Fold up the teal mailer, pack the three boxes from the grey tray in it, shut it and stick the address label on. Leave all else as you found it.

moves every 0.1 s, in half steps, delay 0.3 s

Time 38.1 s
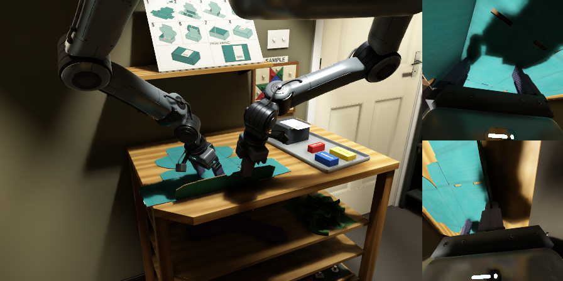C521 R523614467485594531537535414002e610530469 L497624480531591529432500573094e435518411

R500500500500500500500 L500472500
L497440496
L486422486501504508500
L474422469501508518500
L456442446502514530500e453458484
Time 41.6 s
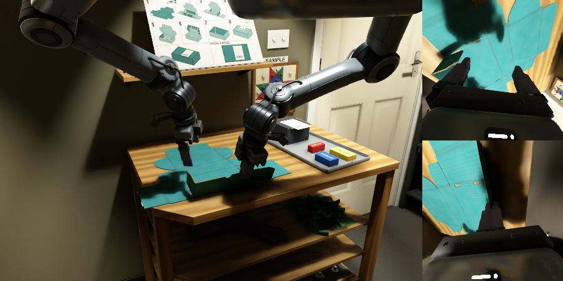C521 R522614464485593532536536414002e609531468 L478601481514592536530462587094e419493415

L420532505506570497500
L434524505504556497500
L452516501504540499500
L476510499502522500500
hold
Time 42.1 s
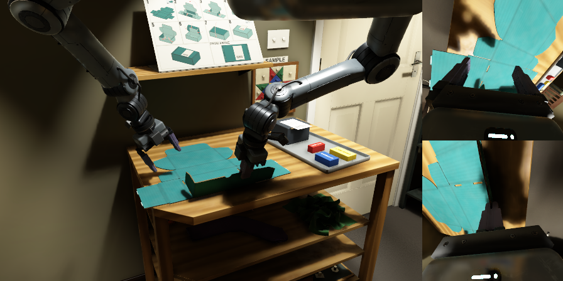C521 R522614464485593532536536414002e610531468 L458608484537590523575457550094e419490417

hold
hold
hold
hold
R498504500
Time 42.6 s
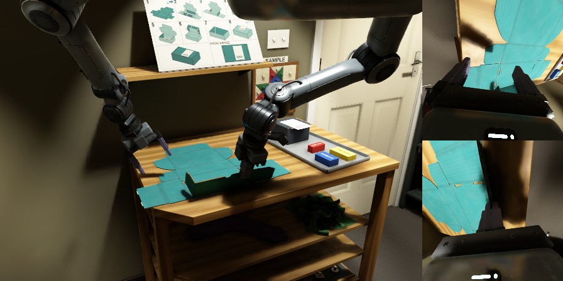C521 R522614464485593532536536414002e610531468 L451610484541590517583456534094e422491420

hold
hold
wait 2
R502500502496500503500 L509514505499500504461
R504496501495500509500 L520530511497500508500
R506496501493500511500 L526536513497502506500
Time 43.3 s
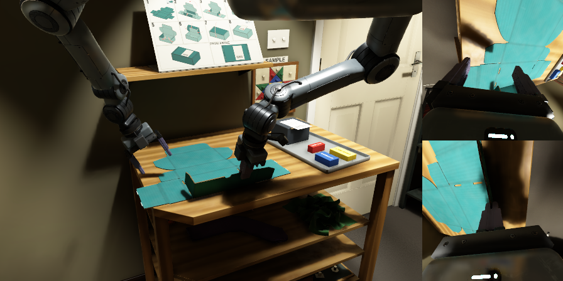C521 R521614464485593532536536414002e609531468 L451610484541590517583456534094e421491420

R504496501493500511500 L521534509499500506500
R502500500 L515534506499500504500
L513530506
L515518508
L519504507
